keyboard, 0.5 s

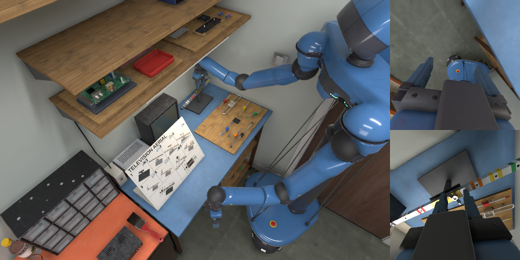R -8 1050 1252, 0 100 0, 78 0 62, 37. L 46 1120 384, 0 100 0, -4 0 100, 94. Base. Camera 1196, -3 77 63, 100 4 0

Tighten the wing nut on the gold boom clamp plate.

R> x37
